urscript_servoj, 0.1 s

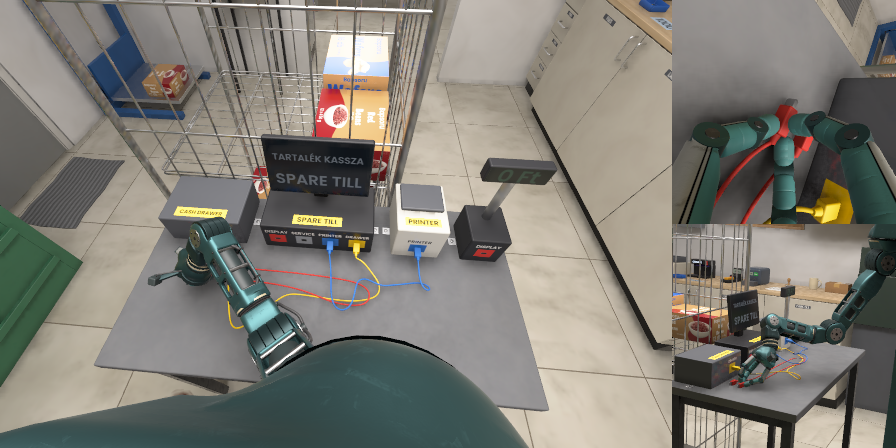R joints -54 27 78 31 -96 33, 348 499 21, 29 62 -73, 89 11 45, 11, tips 0 -14 152, 11 7 152, -12 7 152. Torso joints 639. Base. Head 17 54. Camera 99 21 724, 56 17 -81, 29 -96 0
servoj([-0.9452, 0.4780, 1.3549, 0.5450, -1.6712, 0.5797])
rq_move(236)
set_thumb([0.000, -0.014, 0.152])
set_index([0.011, 0.007, 0.152])
set_middle([-0.012, 0.007, 0.152])
set_torso([0.639])
set_base([0.000, 0.000, 0.0000])
set_head([0.2987, 0.9494])

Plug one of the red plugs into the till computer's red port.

servoj([-0.9459, 0.4815, 1.3632, 0.5443, -1.6845, 0.5886])
rq_move(255)
set_thumb([0.000, -0.008, 0.150])
set_index([0.004, 0.002, 0.149])
set_middle([-0.004, 0.003, 0.149])
set_base([0.000, 0.000, -0.0001])
set_head([0.3004, 0.9494])
